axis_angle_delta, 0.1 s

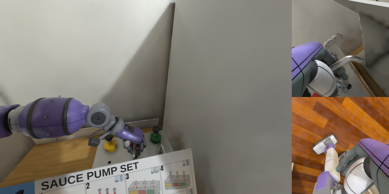R -29 -214 472, 75 43 -51, -60 12 -79, 30, tips 15 25 124, 21 69 125, 4 69 126, -12 70 122. L 430 113 940, 1 -3 -100, -29 96 -3, 7, tips 12 -35 124, 23 -54 125, 7 -60 126, -10 -43 56. Base. Camera 181 18 1331, 88 17 -45, 20 -98 0

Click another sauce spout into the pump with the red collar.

right position: 0.0 0.0 0.0; gripper: 3.0; thumb: 0.0 0.0 0.0; index: 0.0 0.0 0.0; ring: 0.0 0.0 0.0
left position: -0.2 0.5 -0.1; gripper: 0.0; thumb: 0.6 -2.6 -1.1; index: -0.2 1.1 -0.5; middle: -0.2 1.7 -0.9; ring: 0.0 0.0 0.0
